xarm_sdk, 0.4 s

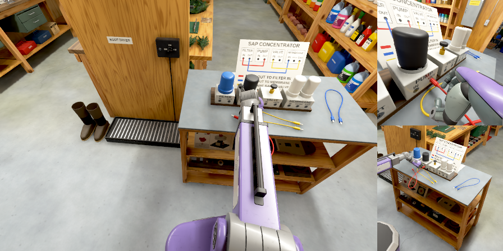R 673 -296 919, 43 6 -90, 13 -99 0, 10, tips 17 27 104, 17 69 105, 6 36 87, -9 32 78, -18 32 70. Base. Camera 32 158 1583, 64 -11 -76, -16 -99 0
arm.set_servo_cartesian([673.3, -295.8, 918.6, -179.8, -26.0, 7.4])
arm.set_gripper_position(95)
arm.move_thumb(17.3, 27.1, 104.1)
arm.move_index(17.4, 68.8, 105.1)
arm.move_middle(6.2, 36.2, 86.5)
arm.move_ring(-8.6, 31.5, 78.1)
arm.move_little(-18.0, 32.2, 70.1)
base.move(0.0, 0.0, 0.0)

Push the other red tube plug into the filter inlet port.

arm.set_servo_cartesian([642.5, -250.6, 911.5, -179.5, -29.4, 38.7])
arm.set_gripper_position(92)
arm.move_thumb(17.5, 27.6, 104.1)
arm.move_index(17.1, 68.6, 105.0)
arm.move_middle(6.1, 36.4, 86.9)
arm.move_ring(-9.0, 30.8, 77.5)
arm.move_little(-17.6, 32.0, 70.1)
